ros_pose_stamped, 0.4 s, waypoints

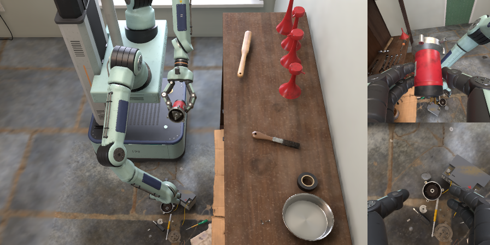R 189 -523 155, -13 32 -94, 99 -1 -14, 79, tips 0 -52 176, 15 50 178, -15 50 178. L 286 -363 738, -4 -88 -47, -100 6 -3, 47, tips 0 35 176, 15 -35 178, -15 -34 177. Camera 428 -1409 2081, -7 58 -81, 100 5 -5
right_pose: {position: {x: 0.1892, y: -0.5232, z: 0.1545}, orientation: {x: -0.706, y: -0.686, z: -0.068, w: 0.162}}
right_gripper: {position: 0.0794}
right_thumb: {thumb_x: 0.0000, thumb_y: -0.0517, thumb_z: 0.1762}
right_index: {index_x: 0.0152, index_y: 0.0500, index_z: 0.1779}
right_middle: {middle_x: -0.0152, middle_y: 0.0504, middle_z: 0.1779}
left_pose: {position: {x: 0.2858, y: -0.3633, z: 0.7380}, orientation: {x: 0.582, y: -0.628, z: 0.363, w: 0.368}}
left_gripper: {position: 0.0465}
left_thumb: {thumb_x: 0.0000, thumb_y: 0.0346, thumb_z: 0.1759}
left_index: {index_x: 0.0152, index_y: -0.0350, index_z: 0.1776}
left_middle: {middle_x: -0.0152, middle_y: -0.0338, middle_z: 0.1773}

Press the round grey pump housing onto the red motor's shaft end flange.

right_pose: {position: {x: 0.1861, y: -0.5311, z: 0.1078}, orientation: {x: -0.649, y: -0.751, z: -0.077, w: 0.091}}
right_gripper: {position: 0.0796}
right_index: {index_x: 0.0152, index_y: 0.0503, index_z: 0.1780}
right_middle: {middle_x: -0.0152, middle_y: 0.0510, middle_z: 0.1779}
left_pose: {position: {x: 0.2863, y: -0.3635, z: 0.7407}, orientation: {x: 0.576, y: -0.628, z: 0.368, w: 0.372}}
left_gripper: {position: 0.0317}
left_thumb: {thumb_x: 0.0000, thumb_y: 0.0032, thumb_z: 0.1640}
left_index: {index_x: 0.0152, index_y: -0.0089, index_z: 0.1696}
left_middle: {middle_x: -0.0152, middle_y: -0.0098, middle_z: 0.1703}
